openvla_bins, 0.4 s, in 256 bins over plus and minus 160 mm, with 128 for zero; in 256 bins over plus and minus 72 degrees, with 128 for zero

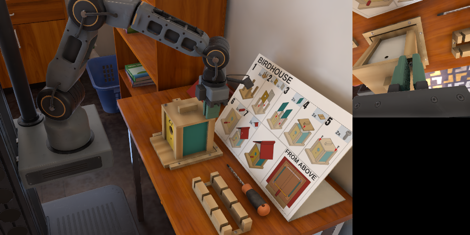R 103 -15 928, -1 82 58, 29 56 -78, 9. Base. Camera 678, 0 -82 -58

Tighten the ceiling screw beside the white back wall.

128 128 129 128 139 136 65 128 128 128
